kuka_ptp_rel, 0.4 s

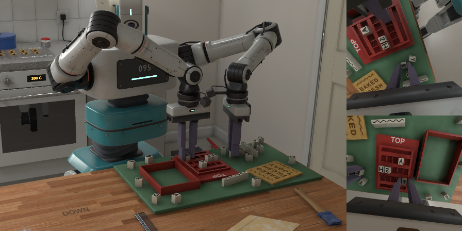R joints 127 2 -120 104 -55 59 93, 355 25 47, 0 0 -100, -18 -98 0, 23. L joints 118 44 -118 118 -76 75 133, 394 187 38, 0 0 -100, -91 41 0, 22. Torso joints 365. Base. Camera 1555 -922 677, -76 57 -31, 59 81 2

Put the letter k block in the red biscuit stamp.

R: PTP_REL {A1 0.64, A2 0.46, A3 0.74, A4 -0.08, A5 0.63, A6 1.00, A7 -0.29}
R: GRIP(22.3)
L: PTP_REL {A1 0.94, A2 0.20, A3 0.70, A4 -0.06, A5 1.13, A6 1.07, A7 -0.28}
L: GRIP(17.6)
